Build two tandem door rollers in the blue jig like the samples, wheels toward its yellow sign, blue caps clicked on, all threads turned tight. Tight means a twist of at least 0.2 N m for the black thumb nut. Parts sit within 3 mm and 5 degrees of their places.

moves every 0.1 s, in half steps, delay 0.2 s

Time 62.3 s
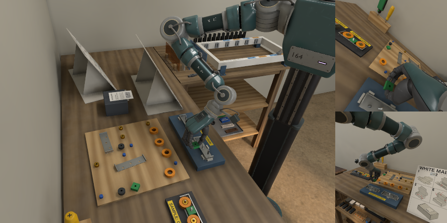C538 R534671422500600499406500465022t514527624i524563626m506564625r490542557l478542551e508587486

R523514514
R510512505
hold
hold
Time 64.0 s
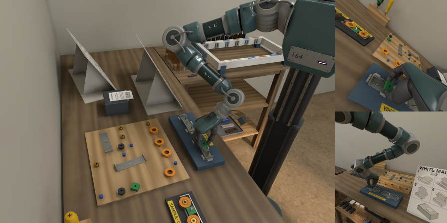C538 R539678426500600500405500470022t514527624i524563626m506564625r490542556l478542551e510593484

hold
hold
Rt501506499i500496499m500498499
Rt500499500i500499500m500499500
Ri500501500m500501500
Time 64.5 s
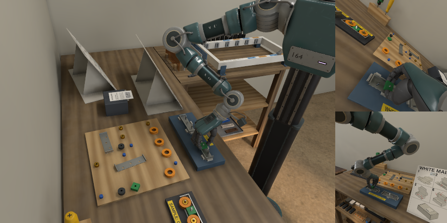C538 R539679426500600500405500470022t514527624i524563626m506565625r490542556l478542551e510593484

Rt500499500i500502500m500502500
Rt500499500i500503500m500503500
Rt500498500i500503500m500503500
Rt501496500i500506500m500504500r500500503l501498502
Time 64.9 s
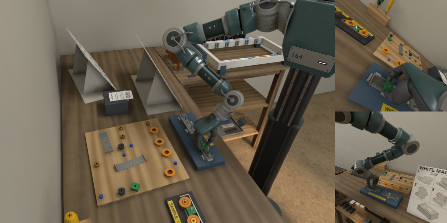C538 R539679426500600500405500470026t514525624i524566626m506567625r490542556l478542551e510593484

Rt501498500m500504500r500499504l500499502
Rr500498507l500499504
Rl500499503
R504490500r500500504l501497504
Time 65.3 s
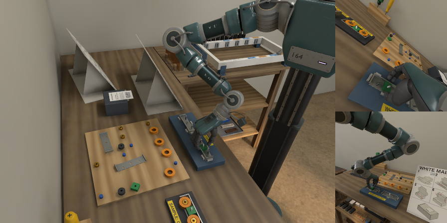C538 R539679426500600500405500470034t515522624i524571626m506571625r490541560l478541553e510593484

R504476500r500500502l501498503
R491464491500502500500r500500502l501499504
R470462477500504500500r500500502l501500502
R444470457500510500500r500500502e486468495
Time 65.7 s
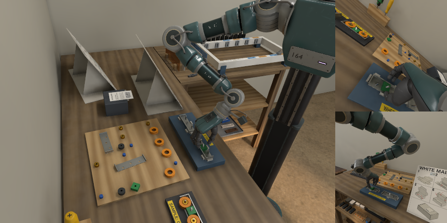C538 R538675425500600500404500470034t515522624i524571626m506571625r490541564l479538558e509592485

R419486442500516502500l500501501e486472481
R404496429500520502500e489482471
R396498424500524500500e491488465
R394498424500526500500e492492455
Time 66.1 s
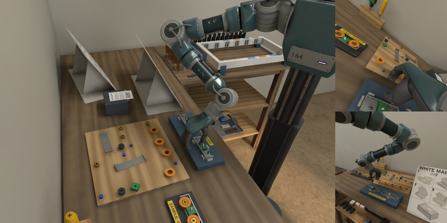C538 R523672414500600500402500480034t515522624i524571626m506571625r490541566l479539560e507587481

R394498424500526502500e493494449
R394498424500526502500e497502442
R393498422500528502500e500504436
R396500426498528500500e504506430
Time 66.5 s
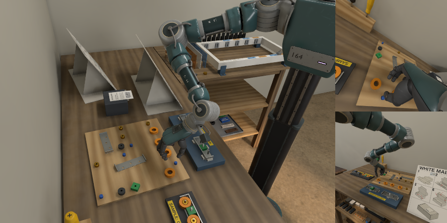C538 R500672399500600500400500498034t515522624i524571626m506571625r490541566l479539560e506586471

R404500431498526502500e509508426
R419508442500526502500e515514427
R438518454500522502500e518520431
R459524470500518502500
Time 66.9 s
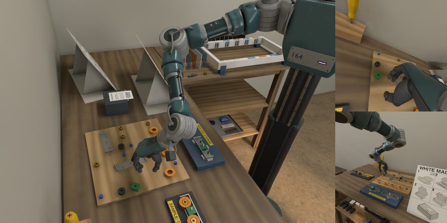C538 R480672384501600500402501518034t515522624i524571626m506571625r490541566l479539560e507588456

R479526484500512502500
R494518495500506502500
R500508500
hold
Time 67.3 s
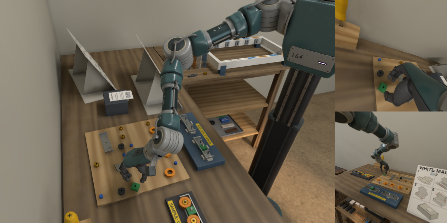C538 R474677380500600500404500527034t515522624i524571626m506571625r490541566l479539560e510591448

hold
R504500500
hold
R504502500
R502512500500502500500
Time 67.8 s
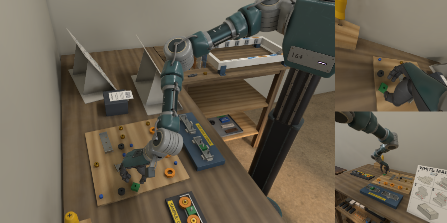C538 R474678380500600500404500527034t515522624i524571626m506571625r490541566l479539560e510592447

R502526500
R504534500
R504534500
R502526500
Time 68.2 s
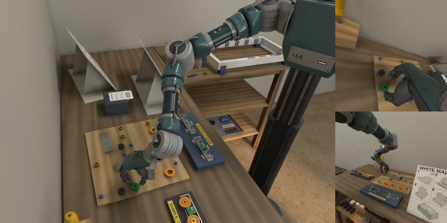C538 R474682380500600500404500528034t515522624i524571626m506571625r490541566l479539560e512594446

R502514500
R504506500
hold
hold
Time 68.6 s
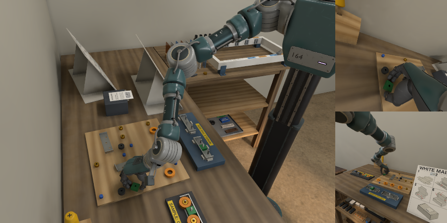C538 R474686380500600500404500528034t515522624i524571626m506571625r490541566l479539560e514596444

hold
Rt500505500i500494500m500495500
R502498502
Ri500493500m500495500
Rt500504500i500493499m500495500
